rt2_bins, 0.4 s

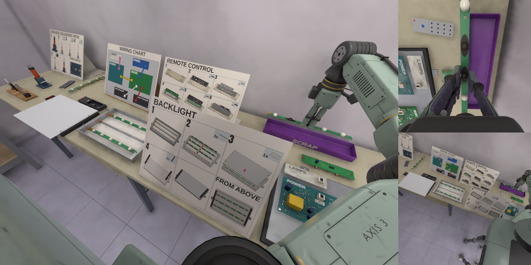R 841 -112 134, -2 1 -100, 100 -1 -2, 15. Base. Camera 228 39 527, 63 34 -70, 48 -88 0

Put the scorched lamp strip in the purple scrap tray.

0 162 104 93 128 128 128 255 128 128 128
